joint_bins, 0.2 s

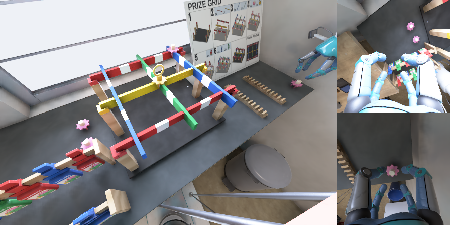R joints 41 79 -87 54 -59 50 -73, 344 -693 823, 1 2 -100, -71 -71 -2, 48, tips 0 -30 124, 31 0 124, 0 31 123, -31 0 123. L joints 61 70 -61 121 -95 88 0, 386 284 1016, 0 0 -100, 45 -89 -1, 49, tips 0 31 123, 31 0 123, 0 -31 123, -31 0 123. Torso joints 535. Base. Head -20 54. Camera 145 -25 1119, 55 -20 -81, -34 -94 0

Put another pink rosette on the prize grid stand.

127 127 127 129 127 126 128 76 128 133 128 123 128 128 128 124 128 133 128 128 128 128 128 128 128 128 128 98 128 128 128 128 128 128 128 128 128 128 128 128 128 128 128 128 128 128
